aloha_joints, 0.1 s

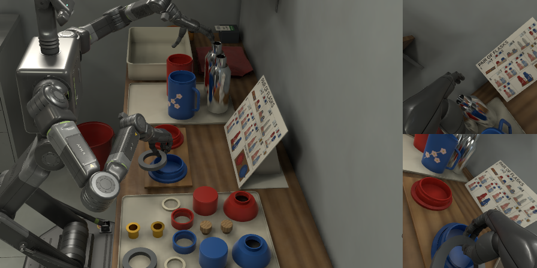R joints 47 50 -66 134 32 -67 44, 371 -89 106, 10 7 -99, 81 57 12, 8, tips 15 33 124, 24 57 126, 5 57 125, -10 42 56, -22 42 51. L joints 89 61 -59 108 68 -82 39, 515 285 370, 17 -2 -99, -98 8 -17, 96, tips 15 33 109, 21 -127 110, 3 -128 111, -13 -128 107, -30 -122 87. Torso joints 317. Base. Camera 341 -1526 1181, 10 82 -57, 99 -10 4
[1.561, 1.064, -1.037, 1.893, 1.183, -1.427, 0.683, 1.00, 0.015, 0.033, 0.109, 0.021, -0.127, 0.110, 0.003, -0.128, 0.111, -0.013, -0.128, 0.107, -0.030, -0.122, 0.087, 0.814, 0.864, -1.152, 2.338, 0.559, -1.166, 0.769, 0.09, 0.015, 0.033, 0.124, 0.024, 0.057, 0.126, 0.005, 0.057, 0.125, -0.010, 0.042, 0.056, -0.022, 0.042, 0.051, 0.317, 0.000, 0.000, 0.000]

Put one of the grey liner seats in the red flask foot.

[1.560, 1.065, -1.037, 1.893, 1.184, -1.427, 0.683, 1.00, 0.015, 0.033, 0.109, 0.021, -0.127, 0.109, 0.003, -0.127, 0.112, -0.013, -0.128, 0.107, -0.030, -0.123, 0.086, 0.834, 0.673, -1.177, 2.272, 0.452, -1.263, 0.828, 0.00, 0.017, 0.048, 0.119, 0.022, 0.047, 0.122, 0.005, 0.051, 0.122, -0.011, 0.043, 0.056, -0.021, 0.042, 0.051, 0.317, 0.000, 0.000, 0.000]
